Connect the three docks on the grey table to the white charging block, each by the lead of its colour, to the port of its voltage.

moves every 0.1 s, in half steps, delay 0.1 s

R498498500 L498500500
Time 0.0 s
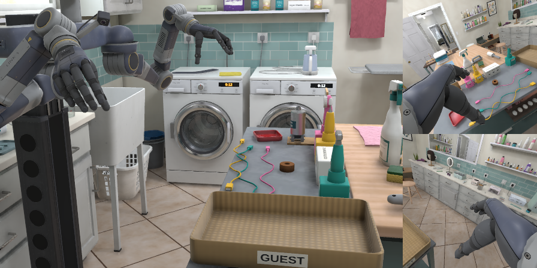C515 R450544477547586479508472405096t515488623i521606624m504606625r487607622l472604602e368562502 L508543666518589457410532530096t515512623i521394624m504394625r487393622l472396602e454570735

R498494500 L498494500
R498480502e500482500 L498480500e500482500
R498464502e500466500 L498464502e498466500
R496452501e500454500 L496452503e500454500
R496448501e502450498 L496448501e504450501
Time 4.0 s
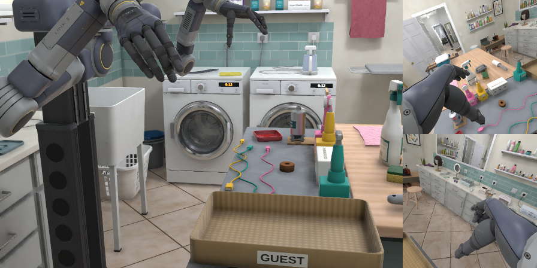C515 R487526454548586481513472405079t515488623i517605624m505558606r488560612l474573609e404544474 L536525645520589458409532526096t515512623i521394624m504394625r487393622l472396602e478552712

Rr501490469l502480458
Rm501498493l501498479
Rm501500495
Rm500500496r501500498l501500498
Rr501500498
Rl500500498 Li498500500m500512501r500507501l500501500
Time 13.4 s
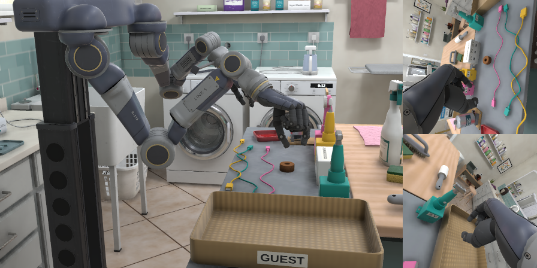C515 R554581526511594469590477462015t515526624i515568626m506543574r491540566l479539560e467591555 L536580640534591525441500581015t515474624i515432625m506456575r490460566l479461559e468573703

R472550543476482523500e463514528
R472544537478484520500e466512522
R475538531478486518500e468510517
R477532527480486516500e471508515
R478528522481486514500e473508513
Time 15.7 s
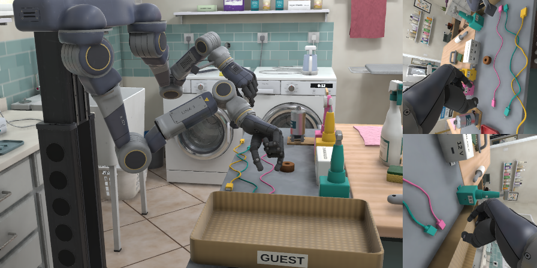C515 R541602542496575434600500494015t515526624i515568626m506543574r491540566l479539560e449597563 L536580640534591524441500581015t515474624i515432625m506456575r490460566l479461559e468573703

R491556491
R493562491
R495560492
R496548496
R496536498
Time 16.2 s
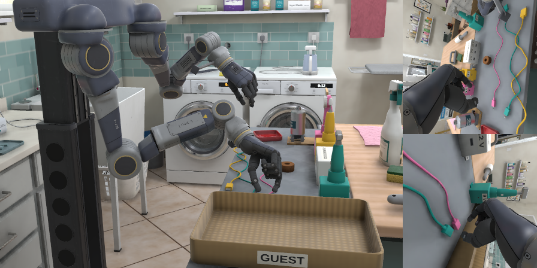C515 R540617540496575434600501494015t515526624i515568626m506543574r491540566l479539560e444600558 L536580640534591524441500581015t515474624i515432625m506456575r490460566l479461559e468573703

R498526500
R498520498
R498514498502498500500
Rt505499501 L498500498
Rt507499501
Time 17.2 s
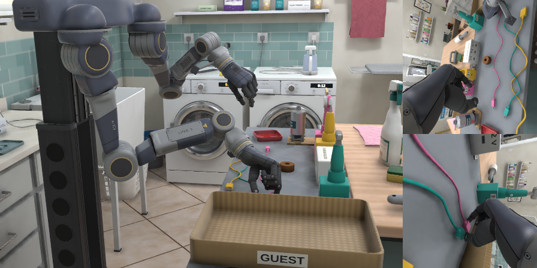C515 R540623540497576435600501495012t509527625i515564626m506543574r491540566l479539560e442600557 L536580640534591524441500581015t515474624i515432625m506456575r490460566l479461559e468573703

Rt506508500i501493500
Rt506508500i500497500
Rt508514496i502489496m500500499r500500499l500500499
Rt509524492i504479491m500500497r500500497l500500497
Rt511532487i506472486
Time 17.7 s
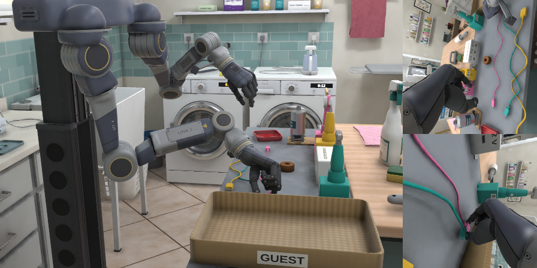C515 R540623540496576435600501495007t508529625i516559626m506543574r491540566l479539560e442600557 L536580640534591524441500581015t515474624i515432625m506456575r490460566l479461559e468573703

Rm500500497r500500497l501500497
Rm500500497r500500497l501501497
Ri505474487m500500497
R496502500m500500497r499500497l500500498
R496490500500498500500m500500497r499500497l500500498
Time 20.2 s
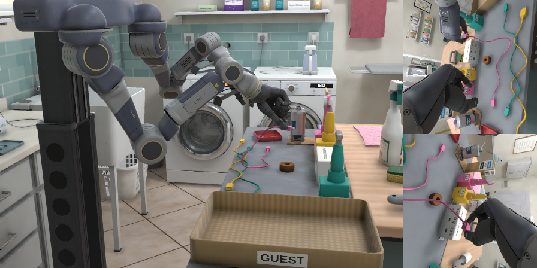C515 R559586587557576469547500588006t510530624i517558625m507545563r490543556l478542551e461591567 L536580640534591525441500581015t515474624i515432625m506456575r490460566l479461559e468573703

R525546544502464500500t507527490i505475489
R521556532502466500500t508530489i505473487
R516560520502470498500t509529489
R511550511500480498500
R504534504500490500500t511526491i503477489
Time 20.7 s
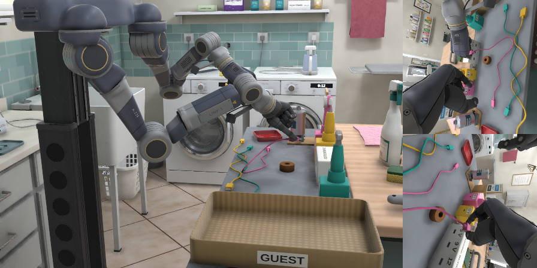C515 R567599599564576489517500599004t506532624i517557625m507545563r490543556l478542551e464590565 L536580640534591524441500581015t515474624i515432625m506456575r490460566l479461559e468573703

R500514500t511517495i501485494
R498504500502498500500t511513497i500488496
hold
hold
Rt505515496
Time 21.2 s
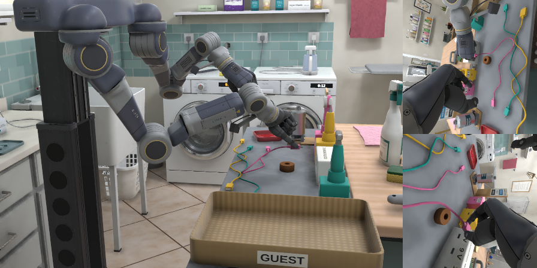C515 R568604600565576493512499599007t511530624i516559626m507545563r490543556l478542551e464591564 L536580640534591524441500581015t515474624i515432625m506456575r490460566l479461559e468573703

hold
R496498498500502500500
R490498499500504500500
R478500500500510500500t502515496
R464504500502518500500
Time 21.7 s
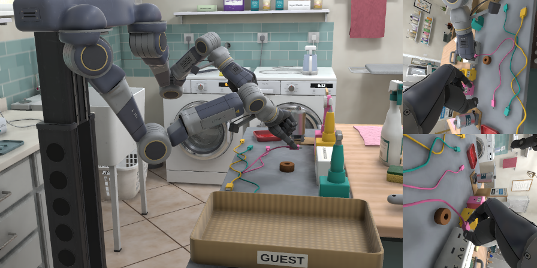C515 R567604600564576492513499599007t512530624i516559626m507545563r490543556l478542551e464591564 L536580640534591524441500581015t515474624i515432625m506456575r490460566l479461559e468573703

R454510499502524498500
R449520493502528498500
R449530491504532500500i503485494
R459540488504532500500
R469544491504528498500
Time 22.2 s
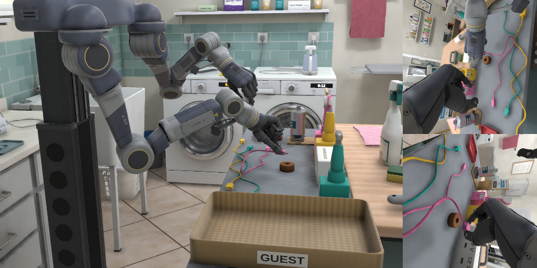C515 R555609599561576479536497593007t510530624i516559626m507545563r490543556l478542551e450598561 L536580640534591524441500581015t515474624i515432625m506456575r490460566l479461559e468573703

R479540494502520500500i501487495
R487534495500512500500
R494528497500506500500t505516496e486502499
R494524499e490502501
R496518498t504515496
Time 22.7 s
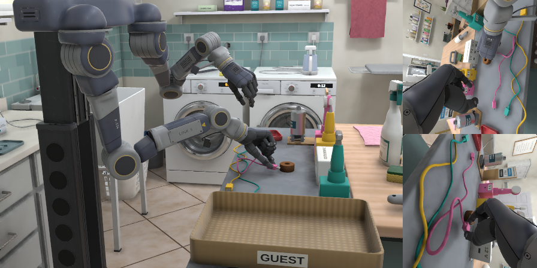C515 R551620597558576470551495586007t509530624i516558625m507545563r490543556l478542551e442600559 L536580640534591524441500581015t515474624i515432625m506456575r490460566l479461559e468573703

R498514496
hold
hold
hold
Rt503510498i502491498
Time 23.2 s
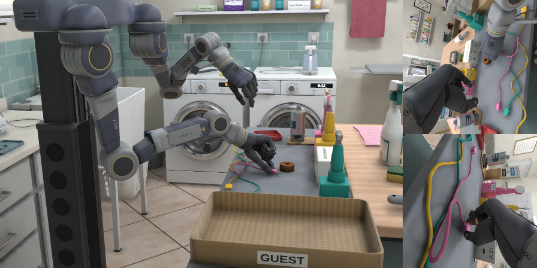C515 R550623597557576470551495586007t509530624i516558625m507545563r490543556l478542551e441600558 L536580640534591524441500581015t515474624i515432625m506456575r490460566l479461559e468573703

Rt501502500i501498500
Rt500499500i500501500
Rt500498500i499502499
Rt500497499i499503499
Rt501495500i499506500m500500501r500500501l500500501
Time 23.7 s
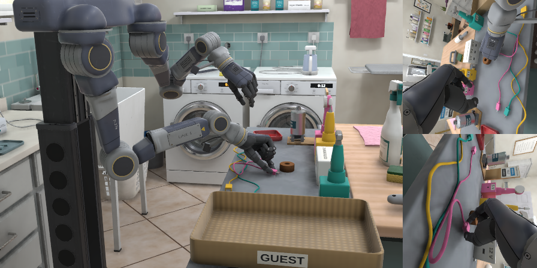C515 R550623597557576470551495586010t509528624i516560625m507545563r490543556l478542551e441600558 L536580640534591524441500581015t515474624i515432625m506456575r490460566l479461559e468573703

Rt503496500i499507500m500499505r500500503l500498504
Rt505499500m500499504r500499503l500499503
Rm500499507r500498507l501498505
Rt503501500i500501500m500500504l500500503
Rm500501504r500500504l500500503
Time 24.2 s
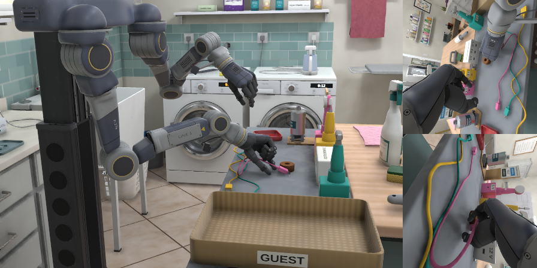C515 R550623597557576470551495586016t514525624i515568625m507543569r490541562l478540556e441600558 L536580640534591524441500581015t515474624i515432625m506456575r490460566l479461559e468573703

Rm500500502r500500502l500500502
Rm500500502r500500502
Rm499500502
R496496500m499500502l501500501
R496484500
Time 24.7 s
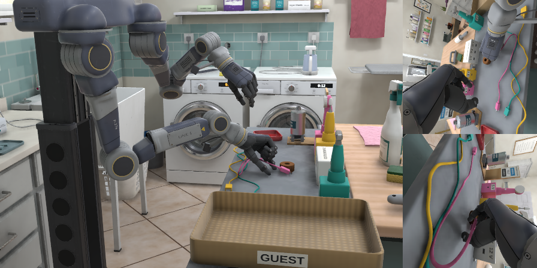C515 R550623597557576470551495586016t515525624i515568625m506543573r490541566l478540559e441600558 L536580640534591524441500581015t515474624i515432625m506456575r490460566l479461559e468573703

R494470501498498498500m500500501
R488456505491494493500
R483454508487492491500
R483464508489492493500
R486478505491494495500
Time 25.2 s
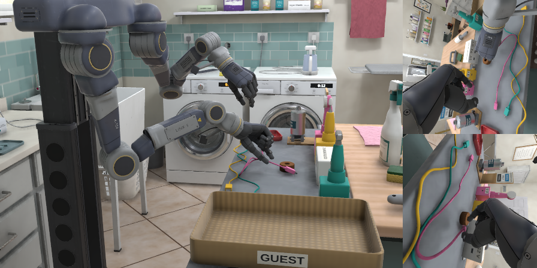C515 R548613598562571468547499588016t515525624i515568625m506543574r490541566l479540559e441600558 L536580640534591524441500581015t515474624i515432625m506456575r490460566l479461559e468573703

hold
hold
hold
hold
R498492498502496500500 L498494500
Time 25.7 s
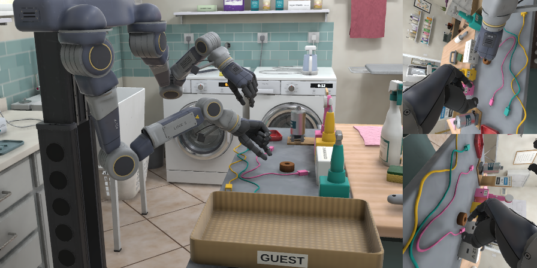C515 R547612599564570467545501589016t515525624i515568625m506543574r490541566l479540559e441600558 L536580640534591524441500581015t515474624i515432625m506456575r490460566l479461559e468573703

R498486498502490500500 L498490502
R501478494502482502500 L498492500
R509470491504476504500
R519468486506470503500 L498498498
R526472483508466503500
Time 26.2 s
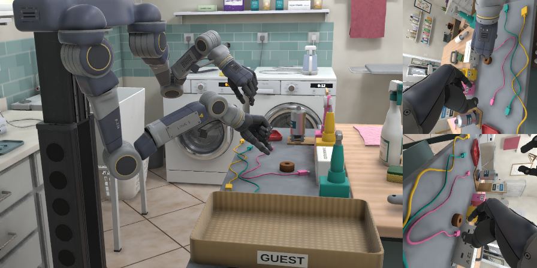C515 R549606598567571479531499595016t515525624i515568625m506543574r490541566l479540559e443600558 L536578641534591524441500581015t515474624i515432625m506456575r490460566l479461559e469573704

R534482480508464501500
R538490478506464501500
R540500478506464503500
R540506480508464503500e563472506
R538514480508466503500
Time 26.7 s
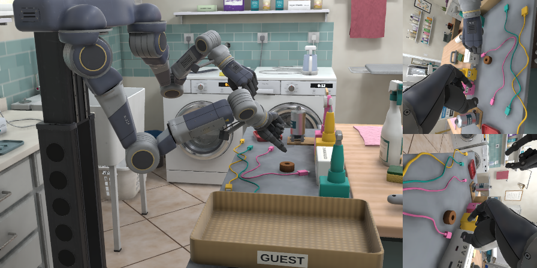C515 R559604594567574507498493600016t515525624i515568625m506543574r490541566l479540559e457596559 L536578641534591525441500581015t515474624i515432625m506456575r490460566l479461559e469573704

R534518480506466501500
R530520481506468501500
R525522485506470501500
R515522490504480502500
R505518493502490500500
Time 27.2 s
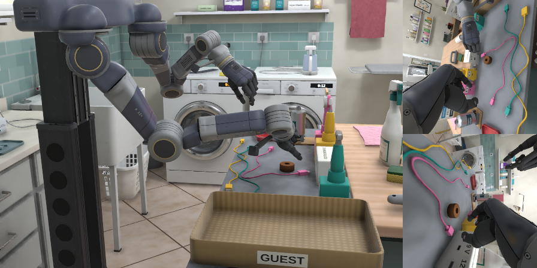C515 R568610591560574531469486594016t515525624i515568625m506543574r490541566l479540559e474587557 L536578641534591525441500581015t515474624i515432625m506456575r490460566l479461559e469573704

R500510496
R498502498
hold
hold
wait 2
L498498496
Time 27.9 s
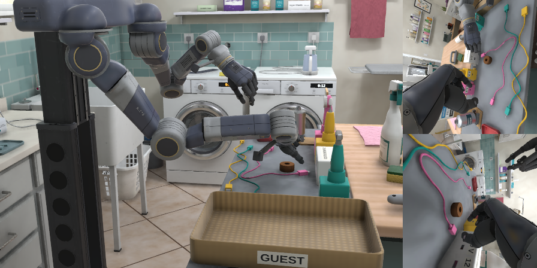C515 R569612590559574533466486593016t515525624i515568625m506543574r490541566l479540559e476585555 L536578641534591524441500581015t515474624i515432625m506456575r490460566l479461559e469573704

hold
hold
hold
R504504502
R510512503
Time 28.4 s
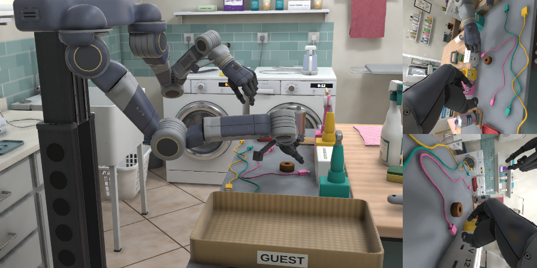C515 R569612590559574533466486593016t515525624i515568625m506543574r490541566l479540559e476585556 L536578640534591524441500581015t515474624i515432625m506456575r490460566l479461559e469573704

R514526503498500500500
R514538503
R506536501
R500528500
R498520498
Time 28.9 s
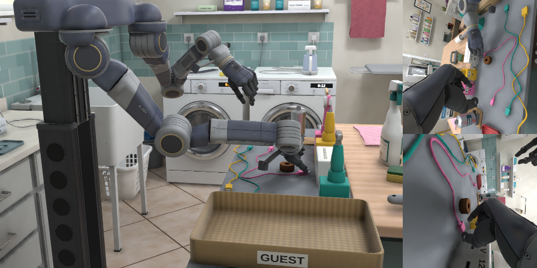C515 R573620591559574532466486593016t515525624i515568625m506543574r490541566l479540559e479583555 L536578640534591524441500581015t515474624i515432625m506456575r490460566l479461559e469573704

R498514498
R498508498
hold
Rt502500500
hold
Rt502503500i500496500
Rt502504501i500495500
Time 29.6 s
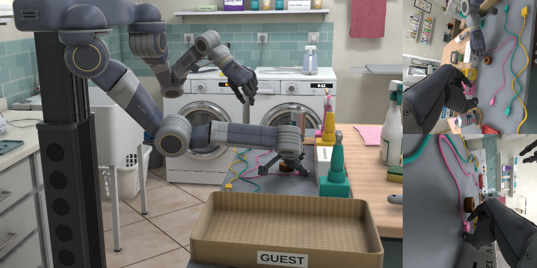C515 R573623591559574532466487593015t513526624i515568625m506543574r490541566l479540559e479583554 L536578640534591524441500581015t515474624i515432625m506456575r490460566l479461559e469573704

Ri500495500
Rt502504500i500495500
Rt502506500i501495500
Rt502506500i501495500
Rt502502500i500498500
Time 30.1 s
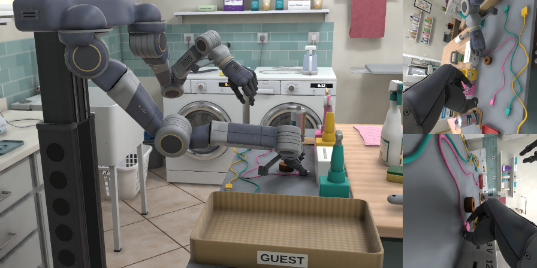C515 R573623591559574532466487593008t513530625i515562626m506543574r490541566l479540559e479583554 L536578640534591524441500581015t515474624i515432625m506456575r490460566l479461559e469573704

Rt503511496i501488496m500500499r500500499l500500499
Rt504521492i503479491m500500497r500500497l500500497
Rt505529488i505473487
Rm500500497r500500497l501500498
Rm500500497r500500497l501501498
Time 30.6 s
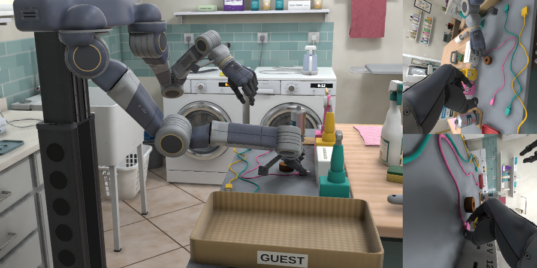C515 R573623591559574532466487593005t513531624i516559625m506544572r490541563l479540557e479583554 L536578640534591524441500581015t515474624i515432625m506456575r490460566l479461559e469573704

Ri504474488m500500497l500501498
R496500500500498500500m500500497r500500497l500500498
Rt506528489m500500497l500500498
R498490498500504500500m500500497r500500497l500501498
R496480500500508500500
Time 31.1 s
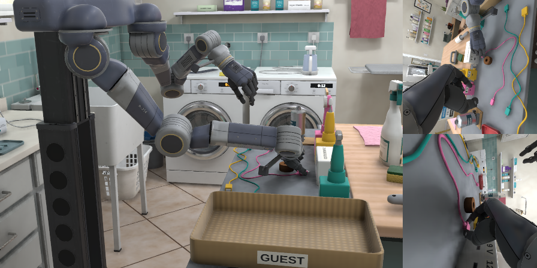C515 R573623591559574533466486593005t512532624i517559625m506544567r491540559l479540554e479583554 L536578640534591524441500581015t515474624i515432625m506456575r490460566l479461559e469573704

R496466502500514500500t505521493i503481493m500500497r499501498l500501498
R494456505500522498500t504513496i501489496 L496498498
R489450509500528498500m500501498
R485450514500532500500r500501499
R484454520500532500500i501487496
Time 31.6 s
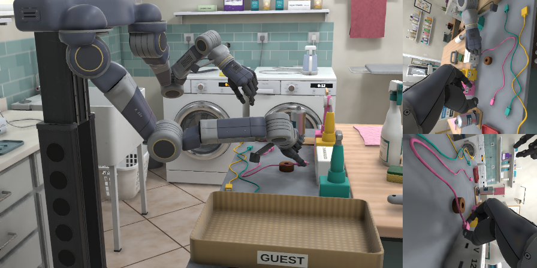C515 R572614592564574522482487597006t514532624i516560625m506544563r490541557l478542551e472588558 L536578640534591524441500581015t515474624i515432625m506456575r490460566l479461559e469573704

R480458524500532498500
R481466528500528498500
R483476528500524498500
R494490519500516498500e484502518
R505500510502510500500
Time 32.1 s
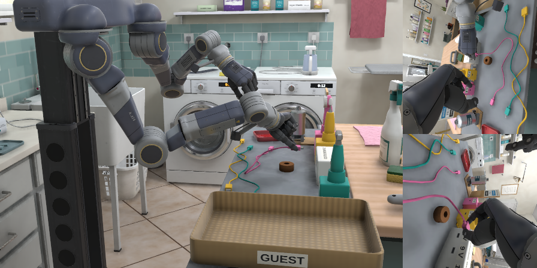C515 R568604599568573503509487599006t515532624i515561626m506545563r490542556l478542551e462593562 L536578640534591524441500581015t515474624i515432625m506456575r490460566l479461559e469573704

Rt500512496i502486495r500501499
hold
hold
R498498498
hold
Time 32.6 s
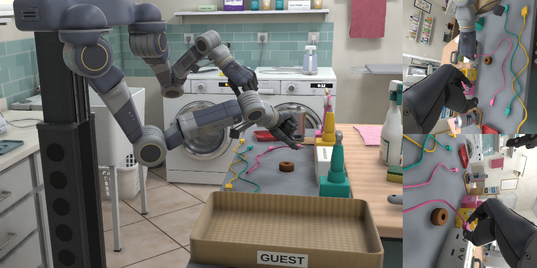C515 R569604600568573501513486598006t514531624i516560625m506545563r490543556l478542551e461592564 L536578640534591524441500581015t515474624i515432625m506456575r490460566l479461559e469573703

R498502498
R500514498498500500500
R504526498496502500500
R512538497496504502500
R520542496
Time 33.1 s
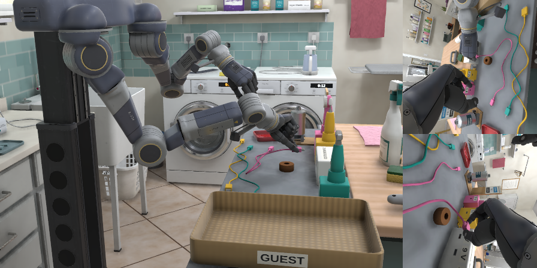C515 R569607600568574499514488598006t514531624i516560625m506545563r490543556l478542551e461592564 L536578640534591524441500581015t515474624i515432625m506456575r490460566l479461559e469573703

R524530496498502502500
R521516494
R519506494t502514496
R514502495
hold
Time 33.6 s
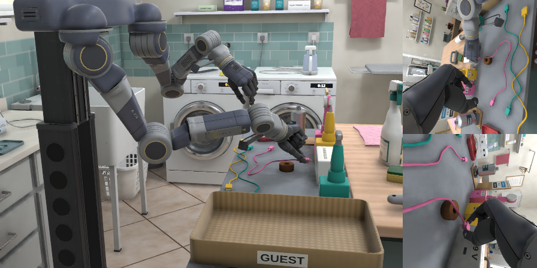C515 R576615598566575497516490598006t514531624i516560625m506545563r490543556l478542551e465590564 L536578640534591524441500581015t515474624i515432625m506456575r490460566l479461559e469573703

hold
R498500498502500498500
R500500498504500496500
R504500496504500498500
R508500495
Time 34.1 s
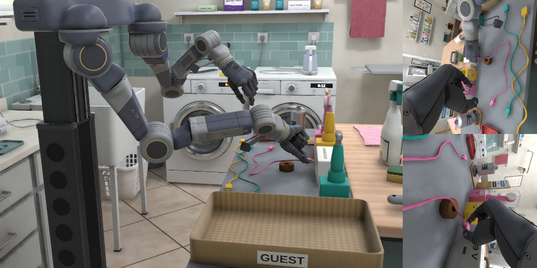C515 R577615598567574498516488598006t514531624i516560625m506545563r490543556l478542551e466590563 L536578640534591524441500581015t515474624i515432625m506456575r490460566l479461559e469573703

R510498495
R507498493
R509498491t502516495i503485494
R511496489t502519494i503482493
Rt502522493i503479492
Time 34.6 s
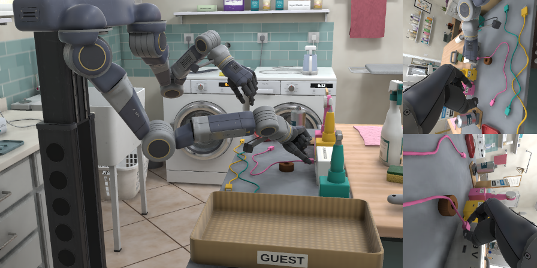C515 R579615598567574499515487598006t514531624i516559625m506545563r490543556l478542551e468589563 L536578640534591524441500581015t515474624i515432625m506456575r490460566l479461559e469573703

Rt503524491i504477490
Rt503527490i505474489
Rt503527489i505473487
R507500491
R511500489
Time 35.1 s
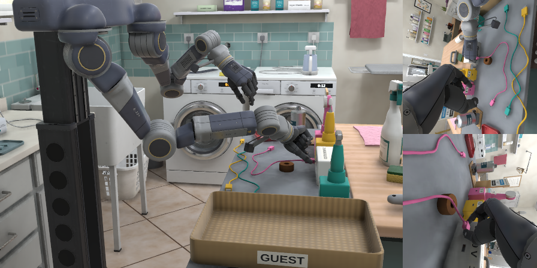C515 R579615597567574499515487598005t514532624i516559625m506545563r490543556l478542551e469588563 L536578640534591524441500581015t515474624i515432625m506456575r490460566l479461559e469573703

R515498486
R518498484
R522498482
R526498479
R528500477t503526489i503472487
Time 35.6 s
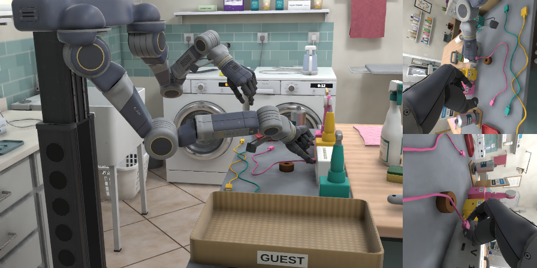C515 R581615597567574500514487598004t515534623i518561625m506545563r490543556l478542551e471587563 L536578641534591524441500581015t515474624i515432625m506456575r490460566l479461559e469573703

R526500477
hold
hold
R516500484
R507500489
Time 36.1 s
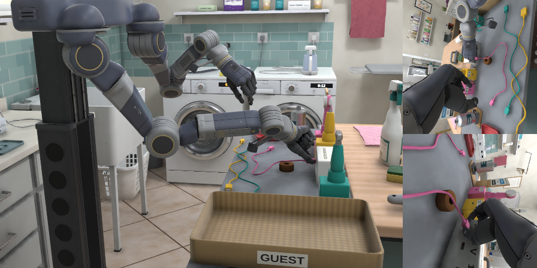C515 R581615597566575500514487598003t517535623i518562626m506545563r490543556l478542551e472586563 L535578641535591524441501581015t515474624i515432625m506456575r490460566l479461559e469573703

R500500496
R496498498
R496498498
hold
hold
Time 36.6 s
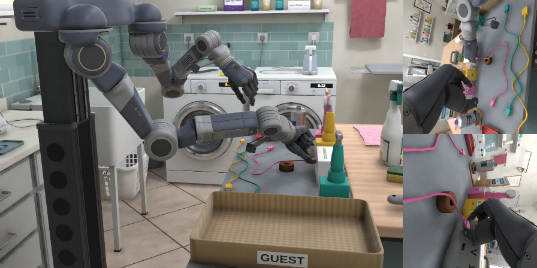C515 R581615597567574499515487598004t515535623i517562625m506545563r490543556l478542551e469588563 L537579640534591524441500581015t515474624i515432625m506456575r490460566l479461559e470573703

R498498496t502513496i502485495 L502506502502498498500
Rt500501500i500500501 L511516505506496495500
Rt500499500i500501500 L523530512509494491500
R496498496t500498500i500502500 L534546517511490487500e477520488
R494488497t500497500i500503499 L542560522514486484500e470526483
